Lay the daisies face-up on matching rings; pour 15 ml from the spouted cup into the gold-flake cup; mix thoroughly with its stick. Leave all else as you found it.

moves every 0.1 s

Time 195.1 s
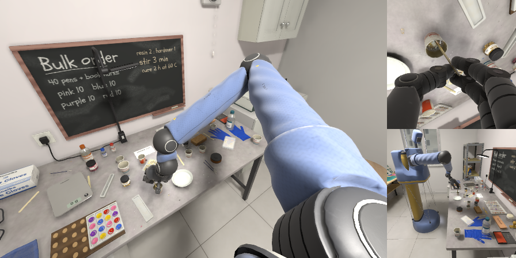C536 R455664370463584539408462494000t500494676i515508677m485507677e560540399 E466536

R510499510
R502498512
R492498510
R486499502e491498501
R484499493
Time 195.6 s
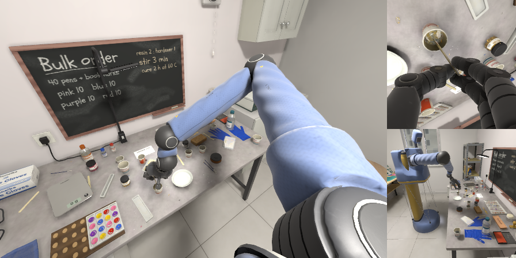C536 R452664374463584539408462494000t500494676i515508677m485507677e563540399 E466536

R489498486
R499499483
R508499488
R514499495
R514498504
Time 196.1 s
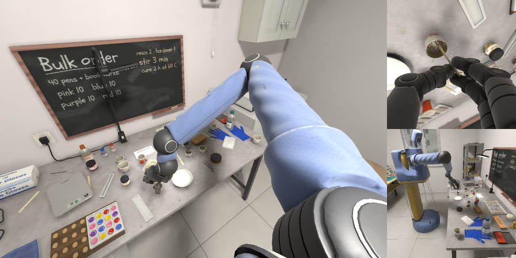C536 R454664369463584539408462494000t500494676i515508677m485507677e560540399 E466536

R510498511
R501499513e518502498
R492499510e503500500
R485498502e492500501
R484498493e483499502
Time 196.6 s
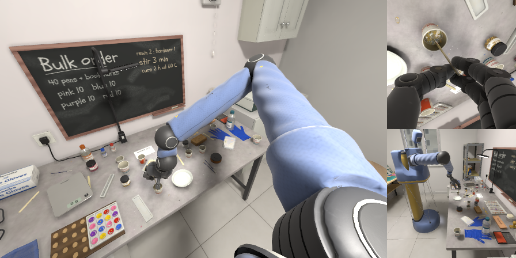C536 R452664374463584539408462494000t500494676i515508677m485507677e563540399 E466536

R490499486
R499498484
R508498487
R514499495
R514499504
